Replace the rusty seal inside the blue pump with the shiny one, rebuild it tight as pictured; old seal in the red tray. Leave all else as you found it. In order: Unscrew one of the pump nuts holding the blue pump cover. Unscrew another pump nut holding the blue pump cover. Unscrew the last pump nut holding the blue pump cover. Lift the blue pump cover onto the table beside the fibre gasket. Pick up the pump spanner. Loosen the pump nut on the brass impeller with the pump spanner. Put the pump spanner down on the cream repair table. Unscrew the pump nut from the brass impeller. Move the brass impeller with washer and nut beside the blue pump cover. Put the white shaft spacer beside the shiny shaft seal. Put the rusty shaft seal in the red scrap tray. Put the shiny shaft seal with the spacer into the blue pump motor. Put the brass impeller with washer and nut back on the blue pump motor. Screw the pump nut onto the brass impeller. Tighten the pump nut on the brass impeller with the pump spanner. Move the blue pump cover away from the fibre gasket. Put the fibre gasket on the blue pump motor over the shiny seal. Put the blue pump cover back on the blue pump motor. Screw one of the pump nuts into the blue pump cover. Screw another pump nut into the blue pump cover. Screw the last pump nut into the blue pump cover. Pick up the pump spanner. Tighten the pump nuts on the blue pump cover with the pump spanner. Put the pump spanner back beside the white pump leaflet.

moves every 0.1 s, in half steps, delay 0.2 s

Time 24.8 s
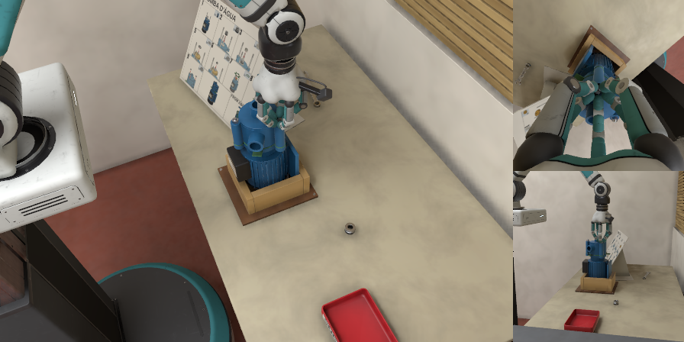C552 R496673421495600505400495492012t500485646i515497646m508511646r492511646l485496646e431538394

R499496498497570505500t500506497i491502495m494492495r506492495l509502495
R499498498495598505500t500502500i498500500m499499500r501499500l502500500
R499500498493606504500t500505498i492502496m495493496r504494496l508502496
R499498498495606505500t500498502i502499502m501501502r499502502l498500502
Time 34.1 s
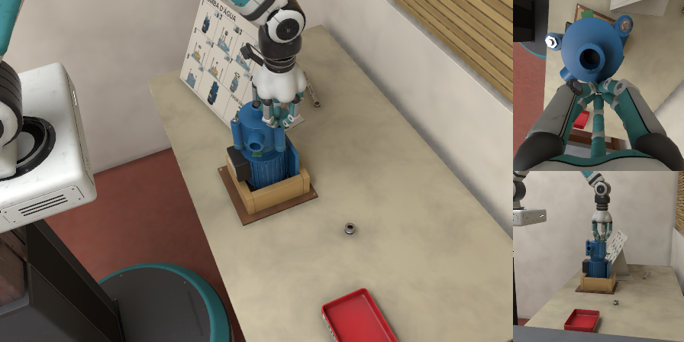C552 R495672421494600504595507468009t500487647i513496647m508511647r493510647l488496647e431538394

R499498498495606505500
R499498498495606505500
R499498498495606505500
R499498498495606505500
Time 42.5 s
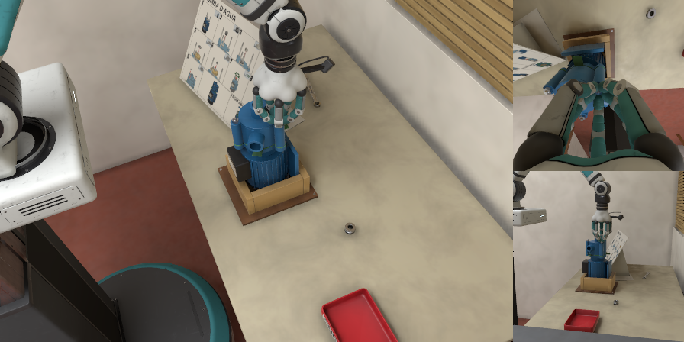C552 R496672421494600505430500429009t500487647i512496647m508510647r492511647l488496647e431537393

hold
R499498498
hold
R497506497
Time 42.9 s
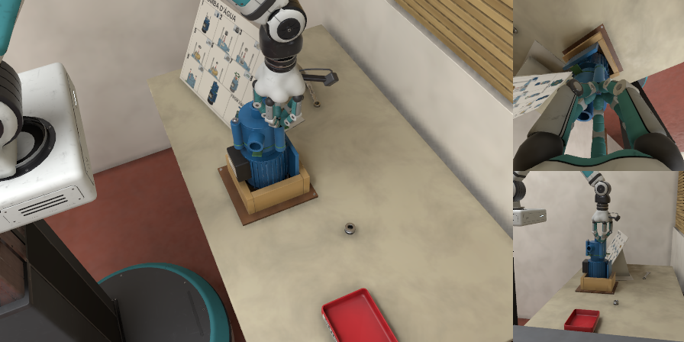C552 R496672421494600505412497453009t500487647i512496647m508510647r492511647l488496647e431538394

R499514498500494498500
R499512498503460497500
R499506498505422497500
R499504498505400495500
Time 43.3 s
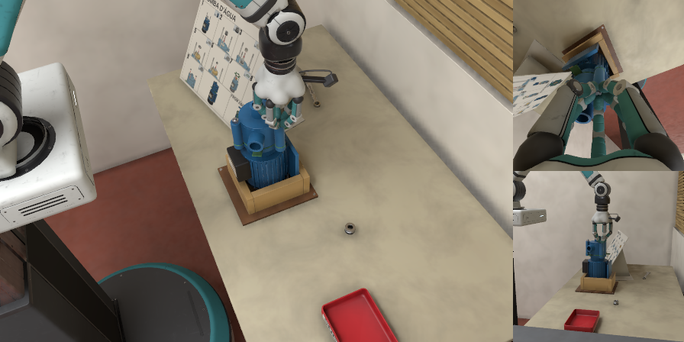C552 R496673421495600505414498448010t500487647i512496647m508510647r492511647l487496647e432538394

R499502498505394495500t500501499
R497502497505394495500m499499499r501498499l502501499
R497500497505394495500r502498499l503501499
R497500495505394495500t500502499i499499499l503502499
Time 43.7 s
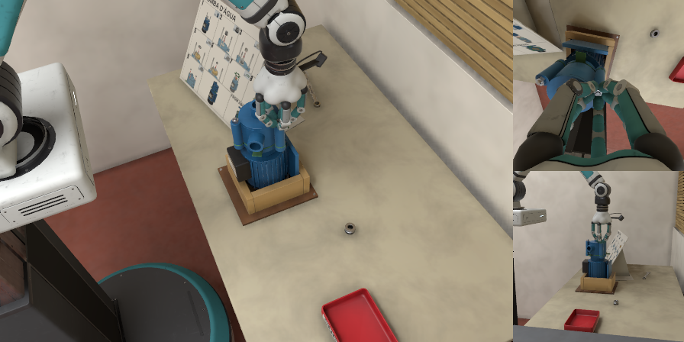C552 R496674422495600505470503405011t500486647i512497647m508511647r491511647l487495647e432538394

R499500496507394496500t500503498
R499500496507396496500
R499500498505396495500t500504498i497500499m499498499l503502498
R499498498505396495500r502498499
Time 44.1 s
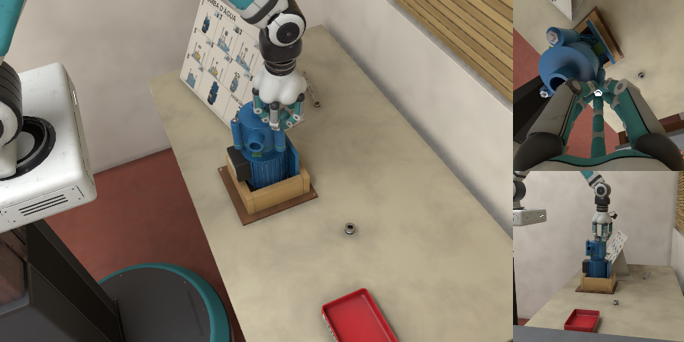C552 R496674422494600505546507412011t500486647i513496647m508511647r492510647l487495647e432538394

R499498498505396495500l503502498
R499498496507394496500t500504498
R499498496507394496500i496500498l503502498
R499500496506396493500r502498499
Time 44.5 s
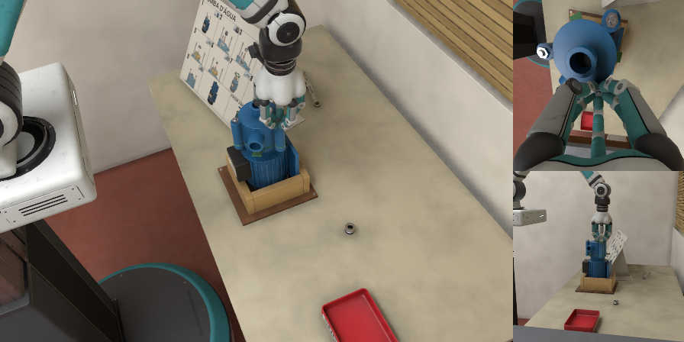C552 R495674422494600504595507470010t500486647i514496647m508511647r492510647l488496647e432538394

R499498498506396493500t500505498i495500498
R499498498505396495500m498497498l503502499
R500498498505396495500i494499498
R499500498505396495500m498496498
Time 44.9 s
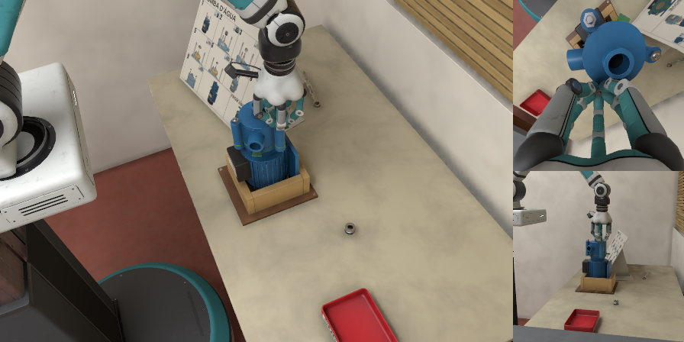C552 R495674422495600505589502546010t500487647i514496647m508512647r492511647l488496646e432538394

R499500498505394495500i494499497
R499498498505394495500i493499497
R499498498505396495500m498495497
R499498498507396496500i494501497r503497498
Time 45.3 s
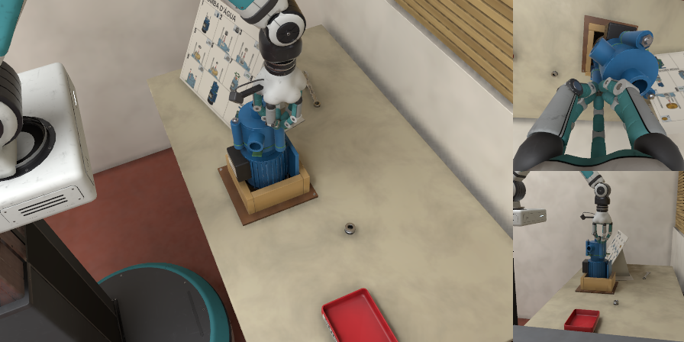C552 R496674421494600504531497595010t500488647i513495647m508512647r492511647l488497647e432538394

R499500498507396496500m498494497
R499500498506396493500i494502497
R499498498506396493500m498493497r503496497l503501498
R499498498505396495500
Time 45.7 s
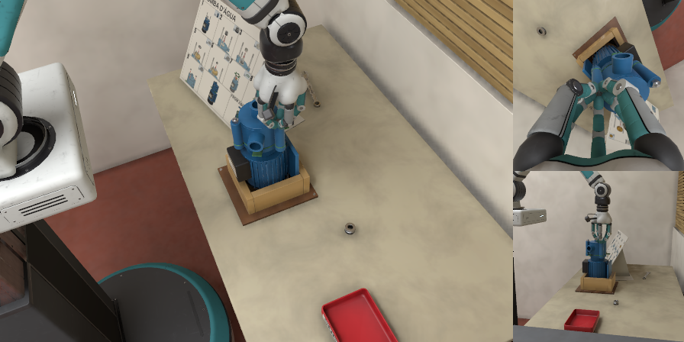C552 R496674421494600505455493589010t500488647i512495647m508512647r492511647l488497647e432538394

R499500498505396495500i494502497
R499498498507394496500
R499498496507402496500i494503496m498492496l504501498
R499498496503438497500r504496497
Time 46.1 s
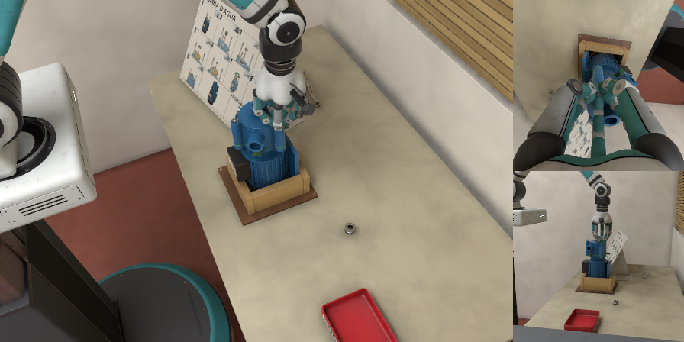C552 R496674422494600505405493532010t500488647i512495647m508512647r492511647l488496647e432538394

hold
Rr505496497
Rm497492496
Ri494503497
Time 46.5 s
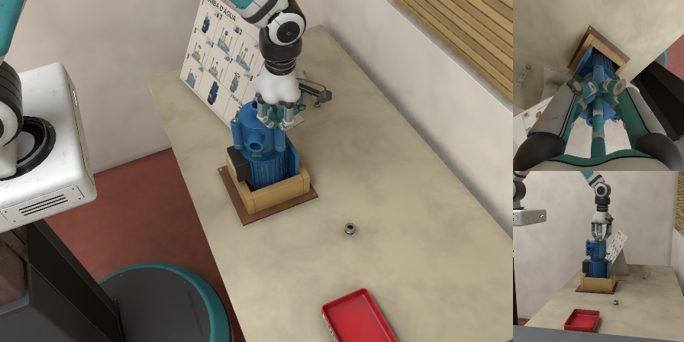C552 R496674422494600504400495495010t500488647i512496646m508511647r491511647l487496647e432538394

R499490498r506496496l505501497
R499482498500506500500m497493496r505495496l506502497
R499484498500542502500t500508495i489504493m493490493r508490493l512504493
R499494498497582503500t500507496
R499498498495602505500t500499501i501500501m501502501r498502502l498499501
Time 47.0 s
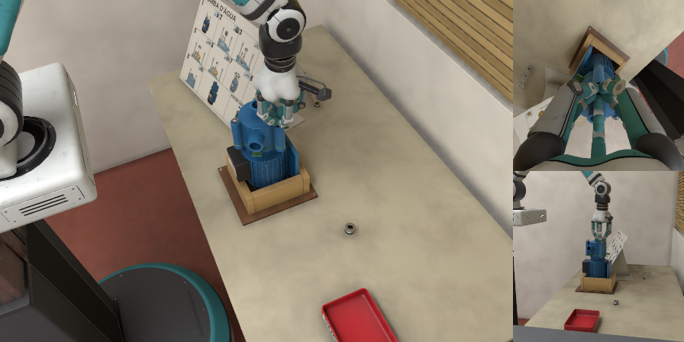C552 R496672421495600505400495500006t500489646i511496646m507508646r494509645l489497646e431537394

R499498498495596505500t500499500i500501500m500501500r499500500l500500501
R499498498497556503500t500506497i491503495m494493495r505493495l509503495
Rt500513492i482506488m489485488r511485488l518506488
Rt500514492i480506487m488483487r512484487l520506486
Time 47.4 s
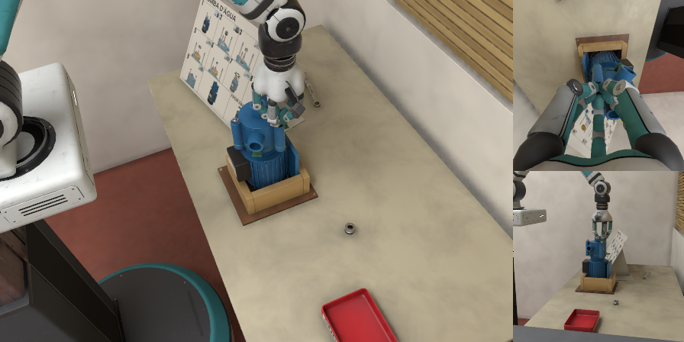C552 R495671421495600505423493563008t500488646i511496646m507510646r493510646l489496647e431537393

R499498498500502500500t500510494i485505490m490487491r509487491l516505490
R499498498500514500500t500503498i495502497m496495497r503495497l506502497
R498500500498532501500t500500499i499501499m498499499r499499499l501501499
R498500500495560503500i499502499r500498499
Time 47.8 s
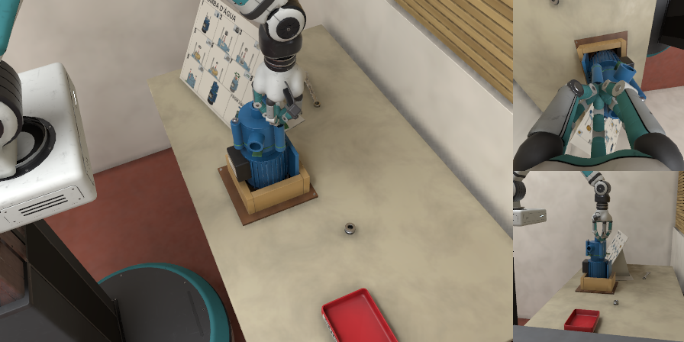C552 R495671421494600505426492566002t500491645i509497645m506507645r495508645l491497645e431537393

R500498500495588503500t500501499
R499498498495602503500
R499498496495604505500
R499498498495604505500l503502498
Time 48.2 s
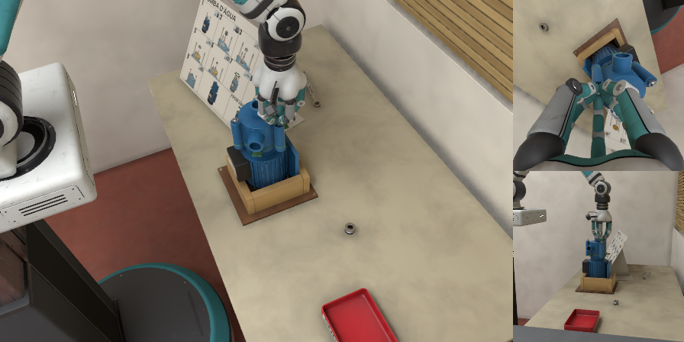C552 R496672422495600505468494594006t500489645i510497646m506509646r493509646l489497646e431537394

R499498498495604505500
R499498498495604505500
R499496498495604505500
R499498498495604505500
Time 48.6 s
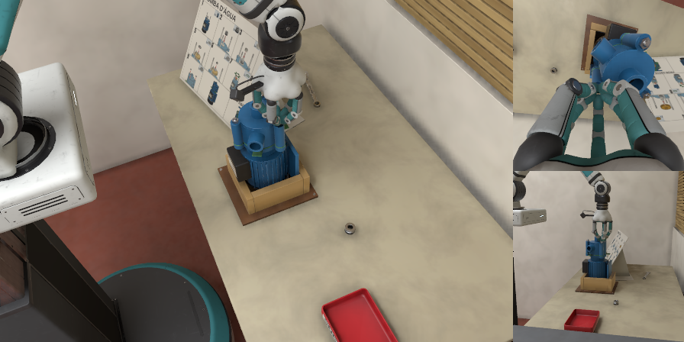C552 R495672422495600504543498590006t500488645i510497646m506509646r493509646l489497646e431537394

R499498498495604505500
R500498498495604505500
R500498498495604505500
R499498498495604505500t500502499
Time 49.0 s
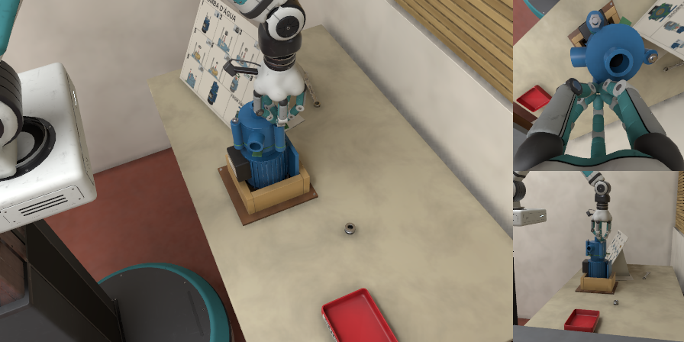C552 R495671422494600504594504534006t500488645i510497646m506509646r493509646l489497646e431537394

R497498497495606505500
R497498497495606503500
R499498498495604503500
R500496498495604505500
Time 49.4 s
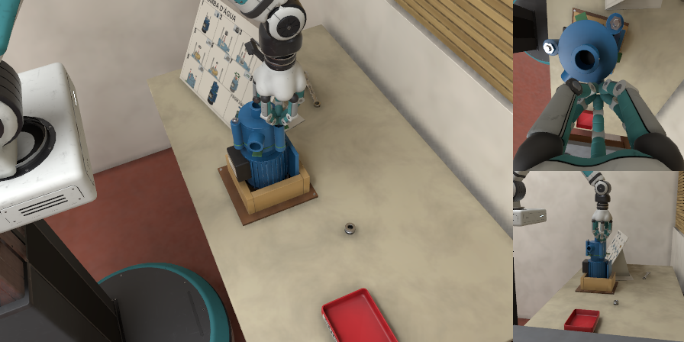C552 R495671422494600504590507457006t500489645i510497646m506509646r493509646l489497646e431537394

R500496498495604505500
R499498498495604505500
R497498497495604505500
R499498498495604505500
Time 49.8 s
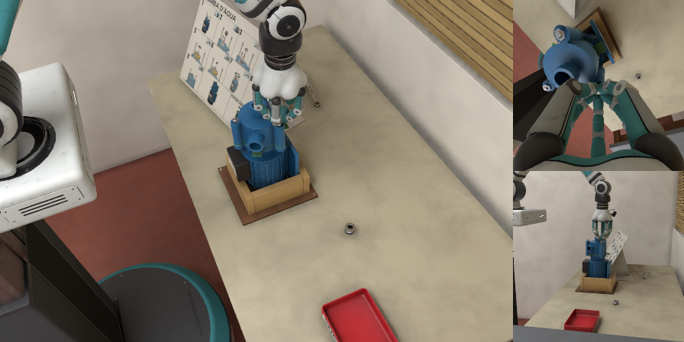C552 R496671422495600504534506406006t500489645i510497646m506509646r493509646l489497646e431537394

R499498498495604505500t500503499
R499498498495604505500
R499498498493604504500
R499496498493604504500
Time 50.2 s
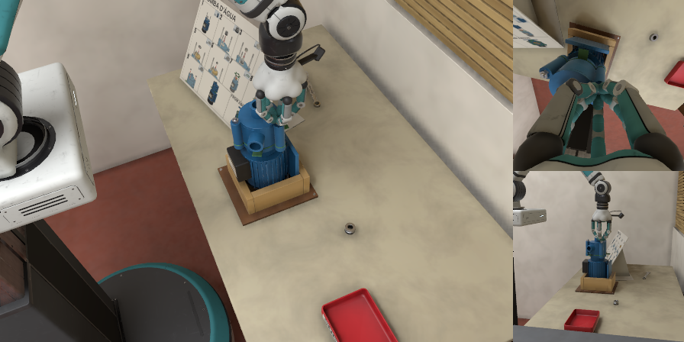C552 R496671422494600505458502409006t500489645i511497646m506509646r493509646l489497646e431537394

R499498498495578503500t500502499l502502498
R499498498500536500500
R499498498500508500500
hold
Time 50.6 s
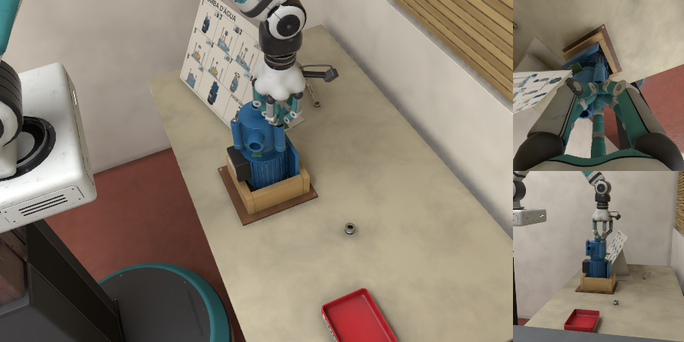C552 R496671422494600504413497452006t500489646i511497646m506509646r493509646l489497646e431537394

hold
R499504498
R499512498
R499512498502472499500
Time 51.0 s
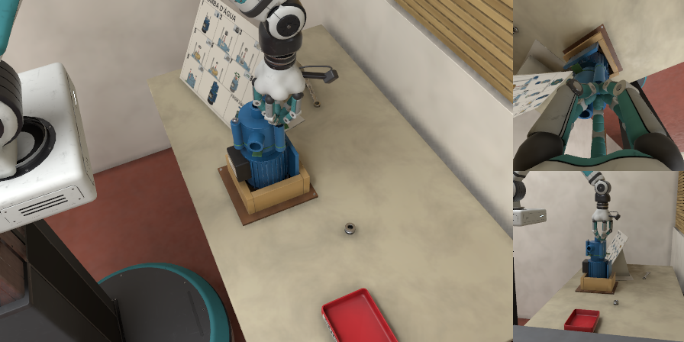C552 R496671422494600504412497452006t500489646i511497646m506509646r493509646l489497646e430537394

R499506498505432497500
R499502498505404495500t500504498i494502497m496494497r504494497l506502497
R499502498505396495500
R499502498505394495500l507503497
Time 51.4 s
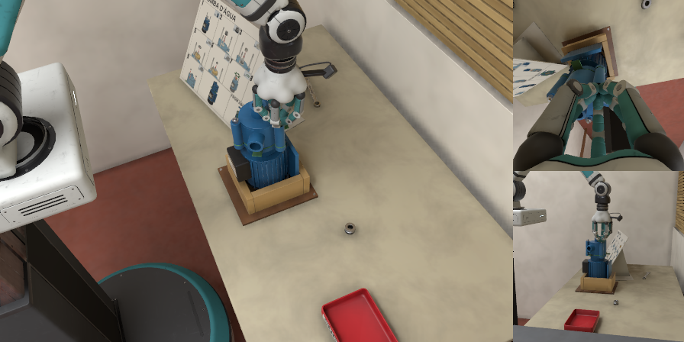C552 R496673422494600505432499427006t500489645i511497646m506509646r493509646l489497646e432538394

R499502498507394496500
R497502497507394496500
R497502497505394495500
R499502498505394495500i494502496l507503496
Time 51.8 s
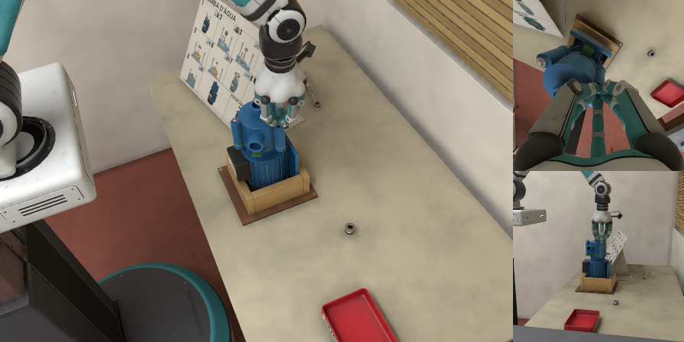C552 R496673422494600505503505400005t500490645i510497646m505509646r493508646l489496646e432538394

R499502498505394495500
R497502497505394495500
R497502497505394495500
R499502498507394496500
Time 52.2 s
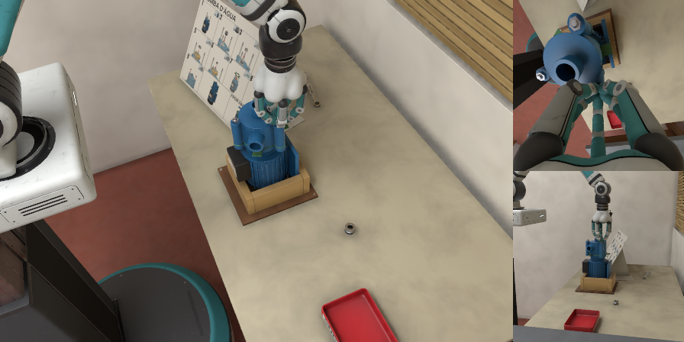C552 R496672422495600504573507432005t500490645i510497645m506509646r493508646l489496646e431538394

R499502498507394496500
R497502497505396495500
R497502497505396495500
R497502497505394495500
